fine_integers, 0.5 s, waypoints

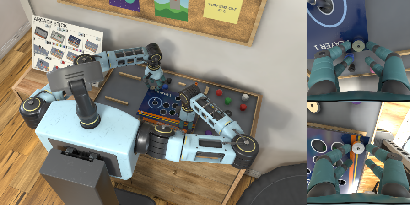R 331 -292 89, 0 0 -100, -100 -8 0, 27, tips 18 -22 131, 19 22 131, -19 22 131, -19 -22 131. L 519 -90 89, 0 0 -100, 27 96 0, 28, tips 19 22 131, 19 -22 131, -19 -22 131, -19 22 131. Base. Camera -392 -354 1227, 57 17 -81, 26 -96 -1
33054,-29151,8852,-23003,21322,-13,2750,1845,-2208,13121,1857,2161,13139,-1857,2212,13097,-1857,-2188,13093,51875,-9014,8902,4287,31095,15,2830,1879,2206,13124,1857,-2244,13110,-1857,-2159,13074,-1857,2161,13090,0,0,0

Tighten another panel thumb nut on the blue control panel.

32095,-29404,8841,-27722,14719,-100,573,1856,-1434,13071,1857,1159,12971,-1857,1384,12996,-1857,-1371,12991,51961,-7989,8931,-3801,31173,43,616,1877,1691,13040,1857,-1987,13049,-1857,-1420,13072,-1857,1366,13093,-4,-9,0
